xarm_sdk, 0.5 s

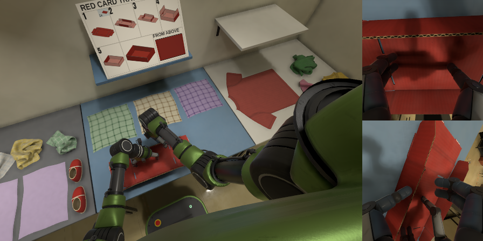R 469 -85 52, -43 -25 -87, -75 -43 49, 41, tips 0 -28 128, 12 30 131, -12 30 131. L 427 29 18, 0 1 -100, -17 -98 -1, 101, tips 0 59 145, 12 -58 147, -12 -58 147. Base. Camera 91 -27 940, 46 -21 -86, -41 -91 0
right.set_servo_cartesian([468.6, -85.2, 51.7, 150.4, -0.2, -60.1])
right.set_gripper_position(274)
right.move_thumb(0.0, -28.2, 128.3)
right.move_index(11.5, 29.5, 130.6)
right.move_middle(-11.5, 29.5, 130.6)
left.set_servo_cartesian([426.9, 28.6, 17.9, -179.3, 0.0, -10.0])
left.set_gripper_position(678)
left.move_thumb(0.0, 59.4, 144.8)
left.move_index(11.5, -58.4, 146.5)
left.move_middle(-11.5, -58.1, 146.5)
base.move(0.0, 0.0, 0.0)

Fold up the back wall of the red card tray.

right.set_servo_cartesian([453.2, -85.4, 45.1, 149.9, 0.1, -59.9])
right.set_gripper_position(257)
right.move_thumb(0.0, -25.8, 128.3)
right.move_index(11.5, 29.6, 130.5)
right.move_middle(-11.5, 29.1, 130.5)
left.set_servo_cartesian([426.1, 29.4, 6.5, -180.0, 0.1, -10.0])
left.set_gripper_position(661)
left.move_thumb(0.0, 59.2, 145.5)
left.move_index(11.5, -53.8, 147.6)
left.move_middle(-11.5, -57.7, 146.9)
base.move(-0.1, 0.0, 0.0)
